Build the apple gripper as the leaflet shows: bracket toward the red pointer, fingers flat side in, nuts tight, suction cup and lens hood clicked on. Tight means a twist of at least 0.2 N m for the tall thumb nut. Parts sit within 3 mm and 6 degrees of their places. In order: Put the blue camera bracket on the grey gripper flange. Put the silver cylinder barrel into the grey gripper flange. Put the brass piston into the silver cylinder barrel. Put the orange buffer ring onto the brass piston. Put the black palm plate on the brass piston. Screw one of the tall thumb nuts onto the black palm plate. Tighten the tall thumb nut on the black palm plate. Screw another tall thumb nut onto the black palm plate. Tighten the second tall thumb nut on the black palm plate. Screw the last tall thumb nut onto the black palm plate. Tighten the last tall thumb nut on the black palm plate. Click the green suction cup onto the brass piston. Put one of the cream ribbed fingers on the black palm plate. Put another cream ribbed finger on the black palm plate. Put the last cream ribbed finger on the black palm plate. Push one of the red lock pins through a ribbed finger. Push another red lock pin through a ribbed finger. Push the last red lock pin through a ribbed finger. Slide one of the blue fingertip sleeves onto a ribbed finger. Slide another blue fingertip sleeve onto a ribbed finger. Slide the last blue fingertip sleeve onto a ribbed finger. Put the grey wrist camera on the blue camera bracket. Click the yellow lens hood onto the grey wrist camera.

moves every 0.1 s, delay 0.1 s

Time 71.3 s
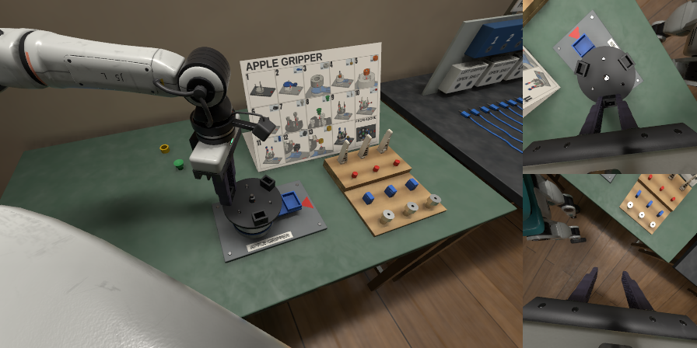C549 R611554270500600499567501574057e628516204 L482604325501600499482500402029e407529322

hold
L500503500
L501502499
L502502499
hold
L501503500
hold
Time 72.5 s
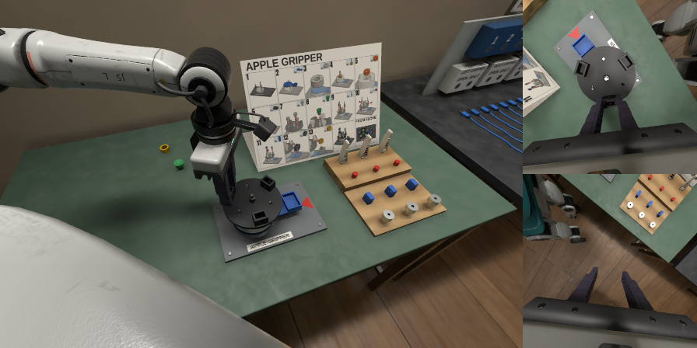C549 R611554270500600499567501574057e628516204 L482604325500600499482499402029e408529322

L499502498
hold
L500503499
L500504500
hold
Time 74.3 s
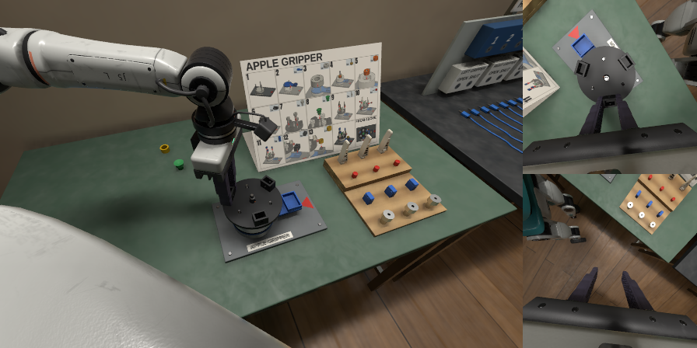C549 R611554270500600499567501574057e628516204 L482604325500600499482499402029e408529322

L499501503
L498501502
L498501501
L499501500
L500500499
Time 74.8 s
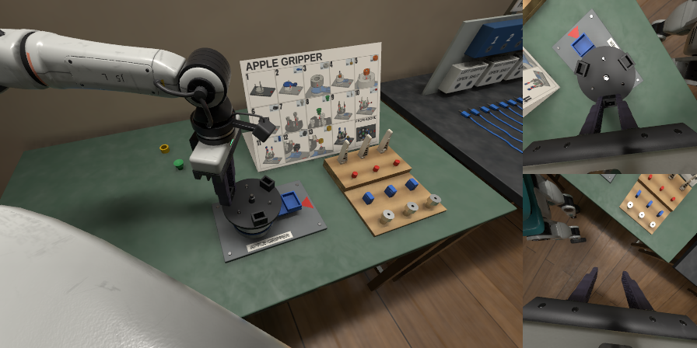C549 R611554270500600499567501574057e628516204 L482604325500600500482500402029e407529322

L501500498
L502500499
L503500500
L503499501
L502499502
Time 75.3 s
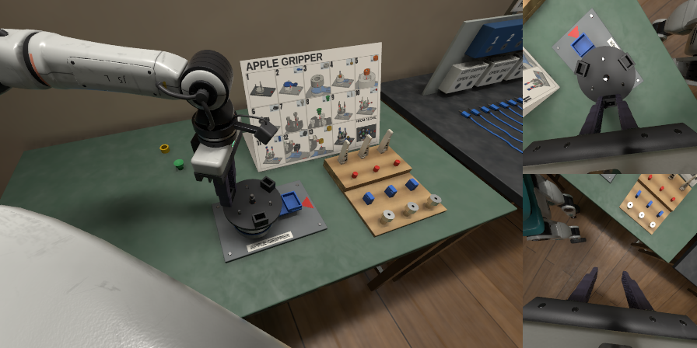C549 R611554270500600499567501574057e628515203 L482605325499600500482500402029e408529322

L501500501
L500501501
hold
hold
hold
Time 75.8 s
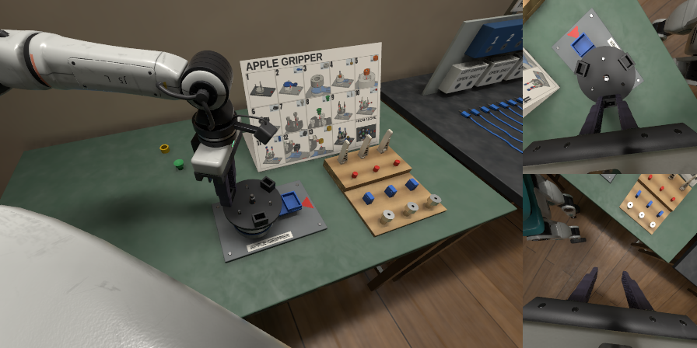C549 R611554270500600499567501574057e628516203 L482605325500600500482500402029e408529322

L500502500
L500505500
L500504500
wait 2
L500502500500500500514
L500502500500500500510
hold
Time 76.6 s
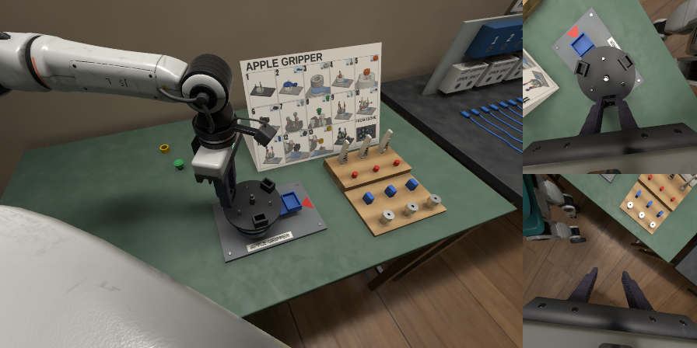C549 R611554270500600499567501574057e628516204 L482606325500600500482500402029e408529322

hold
hold
hold
L500493500
L500480500e498488498
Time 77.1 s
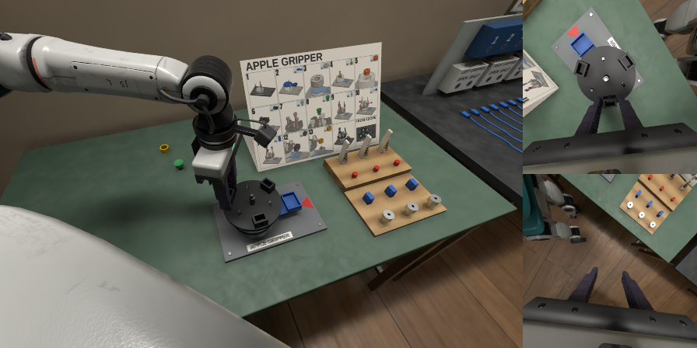C549 R611554270500600499567501574057e628516204 L482607325500600500482500402039e408530322

L496467503500498500500
L491458508500494500500
L486454513500490500500
L482454516500488500500
L480455517500487501500
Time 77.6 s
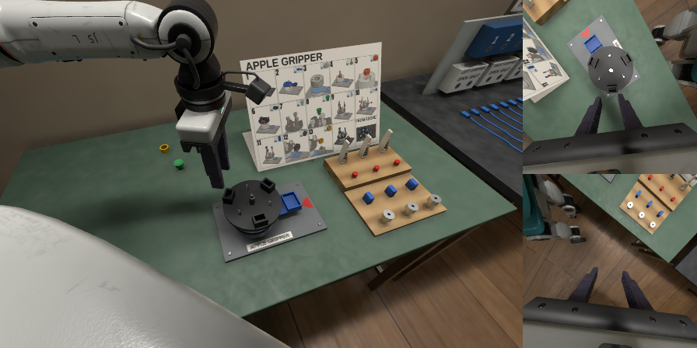C549 R611554270500600499567501574057e628515204 L479588329501600501490501400039e404523319

L480456518499487501500
L480456519499486500500
L479456518500486500500e496486493
L481461516501488501500
L486470512500491501500
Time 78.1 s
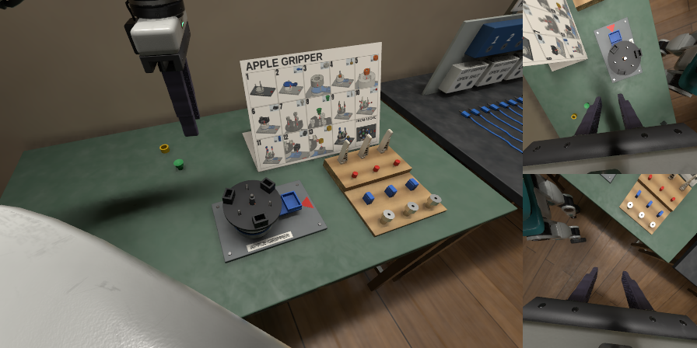C549 R611554270500600499567501574057e628515203 L467563338501600500516500401039e399517314

L492482508500494501500
L497493504
hold
L500500500
hold
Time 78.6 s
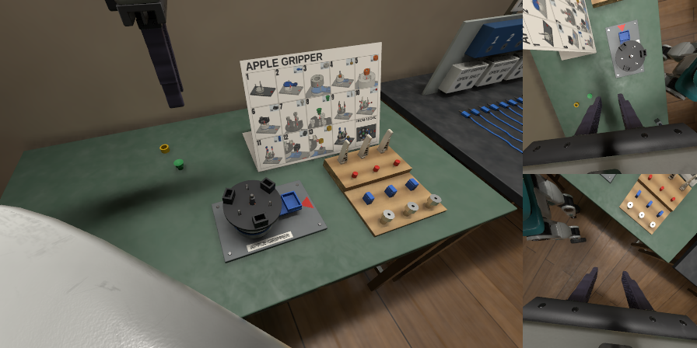C549 R611554270500600499567501574057e628515204 L463554342500600500526500403039e400515314

B500500505
B500500518
B500500535
R499500501 L498501500 B500500550
B500500558
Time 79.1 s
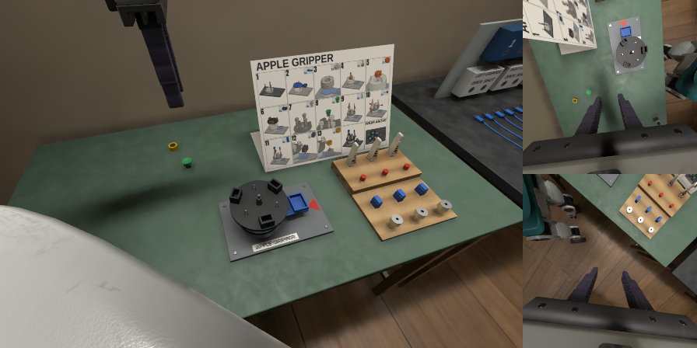C549 R611554270499600500567501574057e628516204 L463554342500600500526500403039e399515314

R499500501 L499500500500499500500 B500500559
B500500552
L501500500500500500500 B500500539
L501500500 B500500522
R501500499
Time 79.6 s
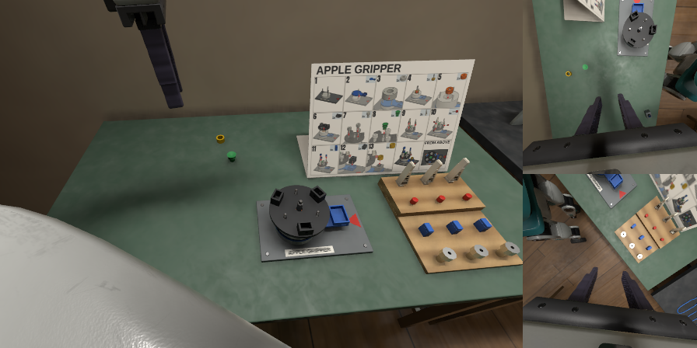C549 R611554271500600499567501574057e628515204 L463554342500600500527500404039e399515313

R501500498 L502499500
R501500499
L500500500
hold
hold
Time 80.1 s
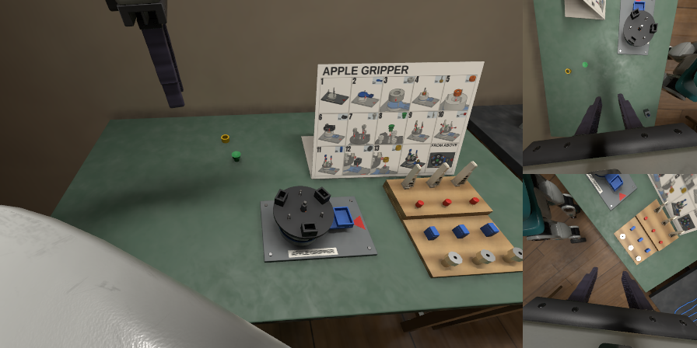C549 R611554270500600499567501574057e628516204 L463554342500600500526500404039e400515314

hold
R498510505500493500490
R495522512500485500500
R493533517500478500500
R492539521500473500500
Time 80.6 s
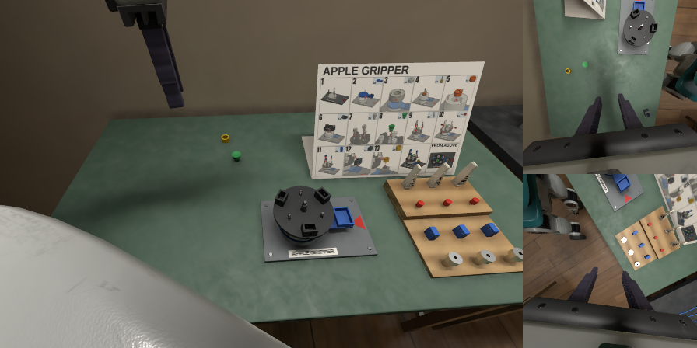C549 R610560274500600499555501584057e629517205 L463554342500600500526500404039e400515314

R491541522501471500500
R491541523501471500500
R491542523501470500500e499510518
R491542522501471500500
R491542522501472500500
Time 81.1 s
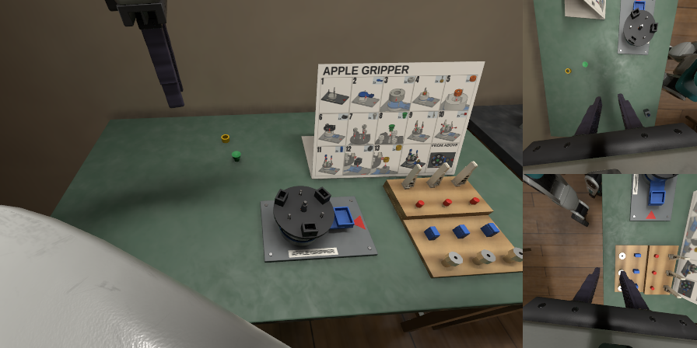C549 R605583286500600499501501600047e629523215 L463554342500600500526500404039e400514313

R492542521501472500500
R493542519501475500500
R494541516501480500500
R496534510501488500500
R499525504501495500500
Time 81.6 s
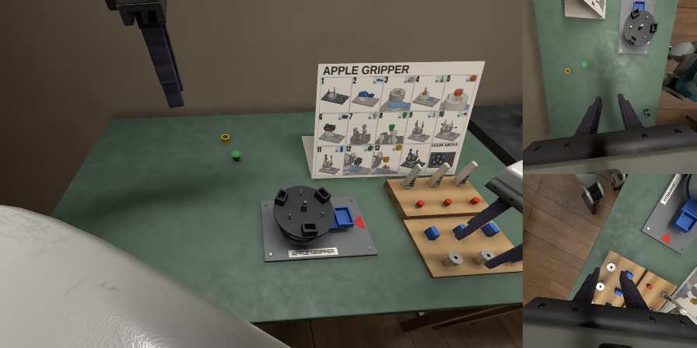C549 R601606296500600500457500590047e627532225 L463554342500600500526500404039e400514313

R500513501500498500500
R500504500
hold
hold
R499507500
R499515499e500503500
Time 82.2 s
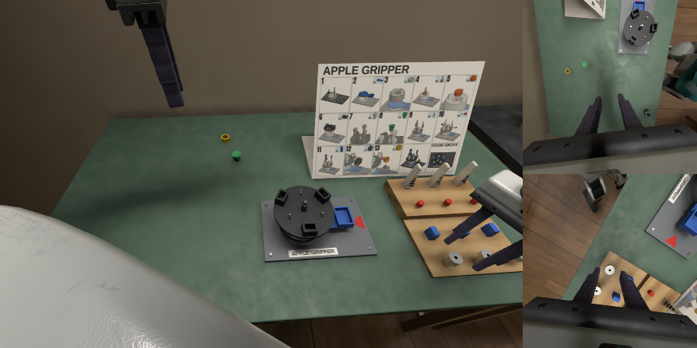C549 R601611297500600500455500589047e626535227 L463554342500600500526500404039e400515314

R499518499e500503500
R500515500
R500509500
hold
R500500500
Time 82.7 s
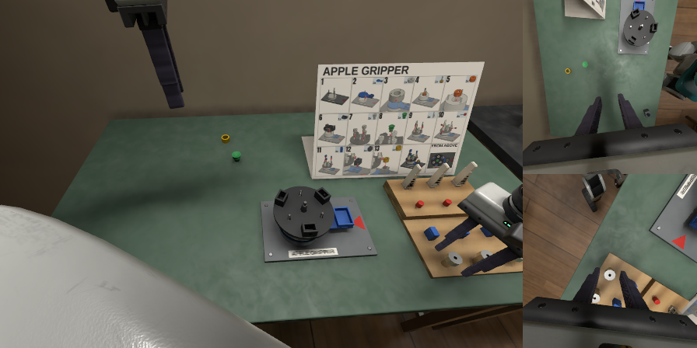C549 R600619296500600500455500589047e626537228 L463554342500600500526500404039e399515313

hold
R500500500501500500460
R500500500501500500460
R500500500500500500460
hold
R500500500500500500472
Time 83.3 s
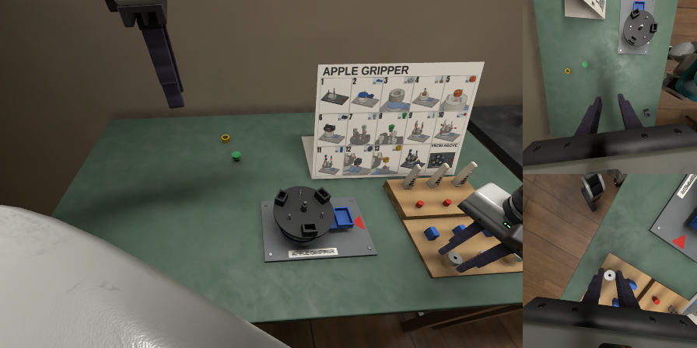C549 R600619297500600500455500589024e626537227 L463554342500600500526500404039e399515314

hold
R500498500
R500491500
R500482500
R496476501500498500500
R489475502499494500500
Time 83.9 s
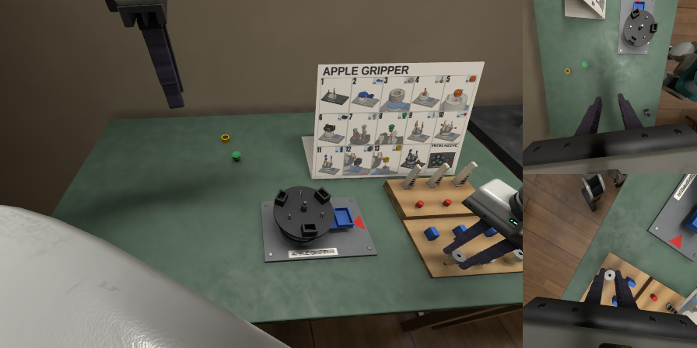C549 R600615296500600501455499589023e627536227 L463554342500600500526500404039e399515313

R475476505499486500500
R462478508500478500500
R455482509500474500500
R452486509500473500500
R452488510500473500500e483491530
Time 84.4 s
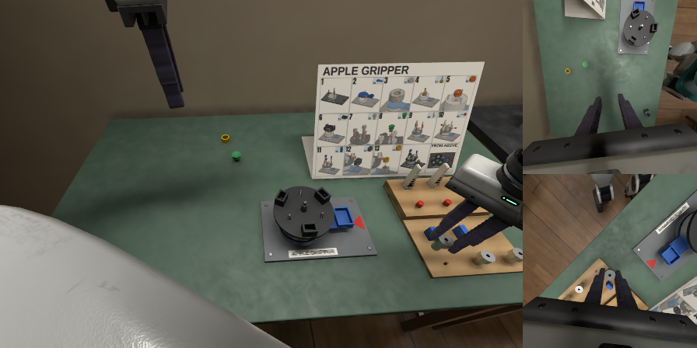C549 R585603299500600500430500571023e623531235 L463554342500600500526500404039e400515314

R452488510500472501500e480491531
R451488510500472501500e479494530
R452488510500472500500e476494530
R452489509500472500500e473494530
R452488510501473500500e472496528
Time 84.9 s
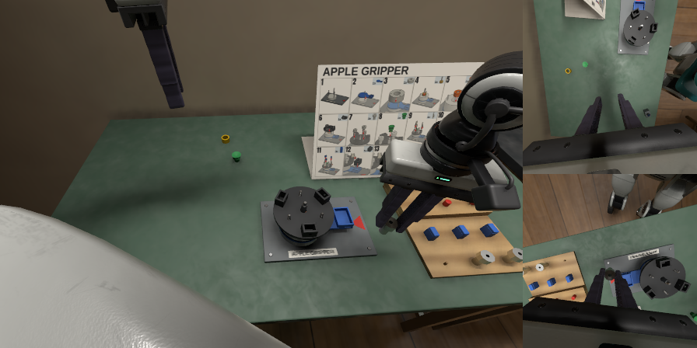C549 R560597304500600500405500530023e611527252 L463554342500600500526500404039e399515314

R451488510501473501500e469494527
R452489509500472501500
R452489510500472500500
R452491510501473500500
R456499509501476501500
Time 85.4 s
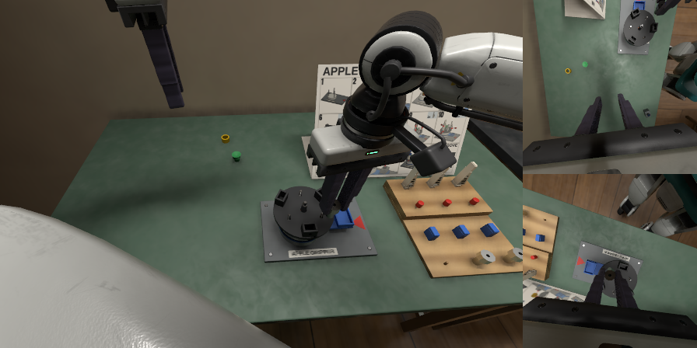C549 R531589310500600500404500471023e593524267 L463554342500600500526500404039e399515314

R464506507501480501500
R479514505500488500500
R493517502500495500500
R499512500
hold
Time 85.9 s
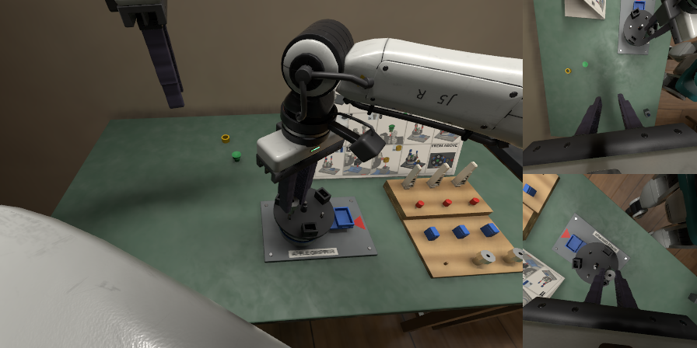C549 R515594313500600500417500444023e579527274 L463554342500600500526500404039e400515313

hold
hold
R500503500
R500506501
R500506500
R500505500
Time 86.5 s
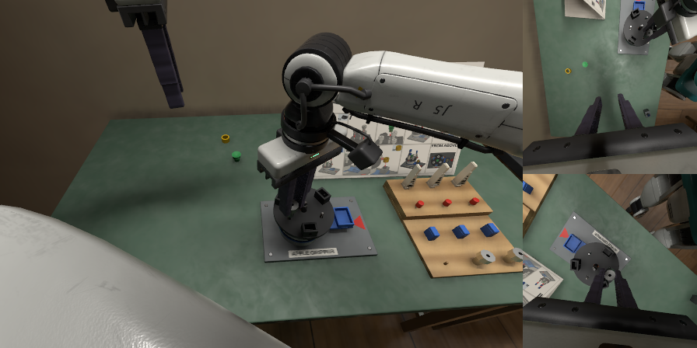C549 R515596313500600500417500444023e580528274 L463554342500600500526500404039e399515314

R500503500
hold
hold
R500503500
R500506500
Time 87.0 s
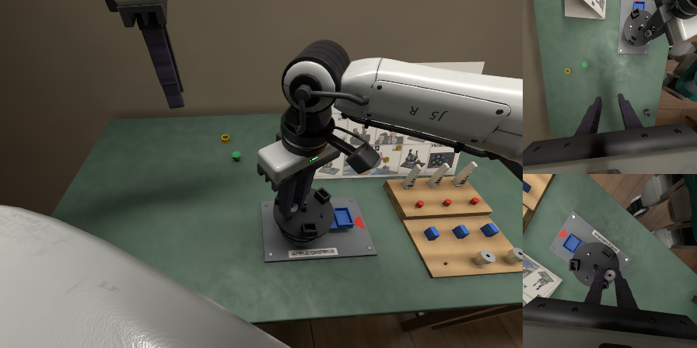C549 R515598313500600500417500444023e580529274 L463554342500600500526500404039e399515314

R500506500
R500504500
R500503500
hold
hold
R501502500500522500500
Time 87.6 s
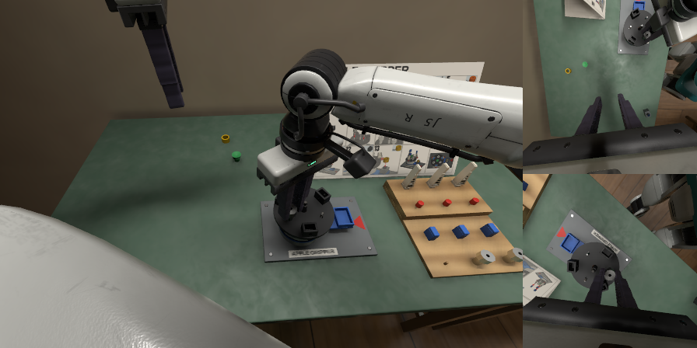C549 R515600313500600500417500444023e580530274 L463554342500600500526500404039e400515314

R501502500500545500500
R501502500500552500500
R501501500500553500500
R501501500500553500500
R500501500500553500500
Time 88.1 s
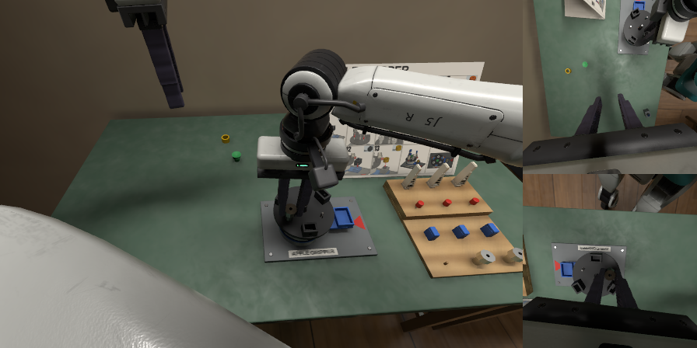C549 R515600313500600500401500513023e580529274 L463554342500600500526500404039e400515314

R500501500500552500500
R500501500500552500500e500494499
R500501500500552501500
R500501500500552501500
R500501500500553500500
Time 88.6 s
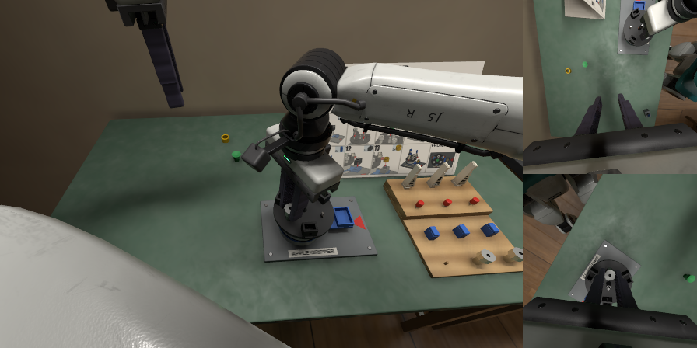C549 R515599313500600500458500591023e579526274 L463554342500600500526500404039e400515314

R500501500500553500500
R500501501500552501500
R500501501500552501500
R500501501500552501500
R500501501500552500500
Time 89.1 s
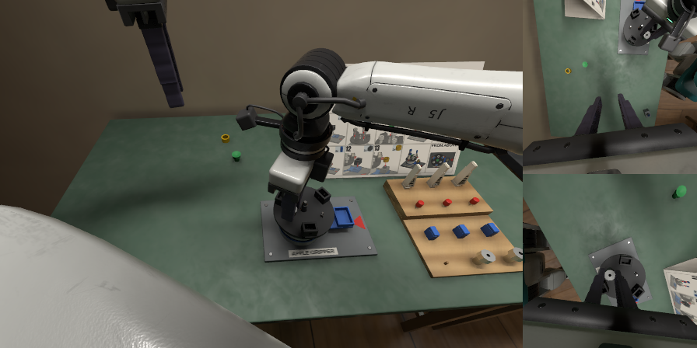C549 R515599313500600500554500584023e579524274 L463554342500600500526500404039e400515314

R500501501500553500500
R500501501501553501500
R500501501501552500500e499492499
R500501501500552500500
R501501501500552501500
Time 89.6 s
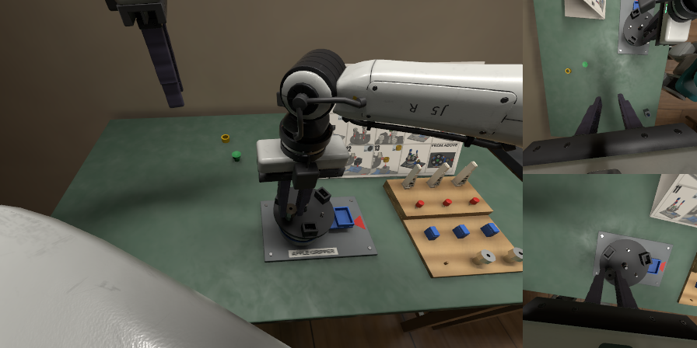C549 R515600313500600500600500500023e578521273 L463554342500600500526500404039e400515314

R501501501500552500500
R501501501500553500500
R501501501500553500500
R501501501500552500500e497489498
R501501501500552500500
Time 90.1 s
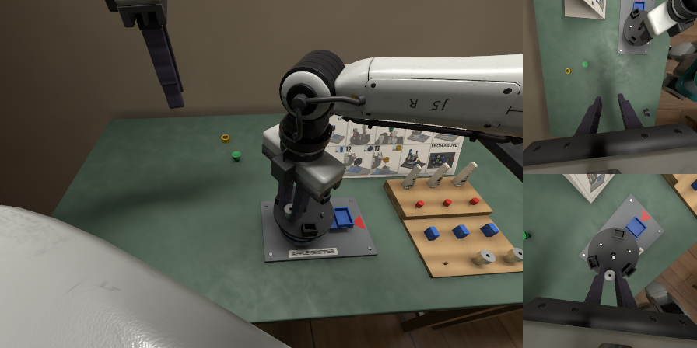C549 R515600313500600500554500416023e577518273 L463554342500600500526500404039e400515314

R501501501500552500500
R501501501500549500500
R501501501500530500500
R501501500500510500500
hold
